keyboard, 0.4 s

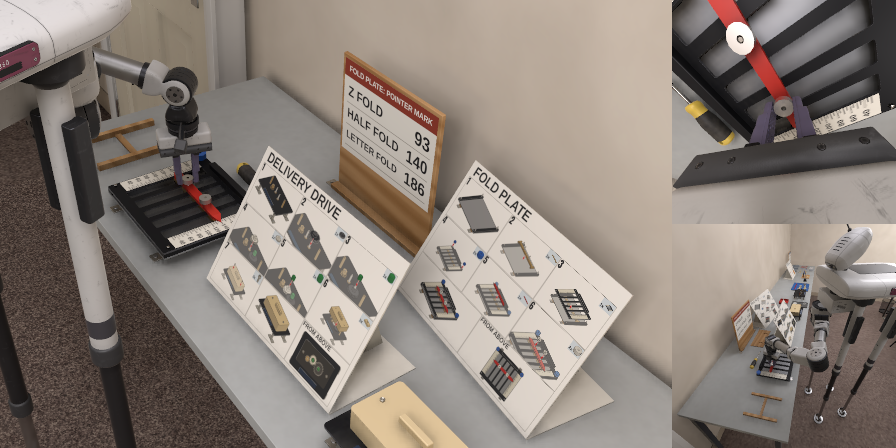R -291 1065 1568, 0 100 1, -95 0 -32, 25. Base. Camera 1909, 2 60 80, 100 -3 0

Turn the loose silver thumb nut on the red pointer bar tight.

> r1 e38 x25
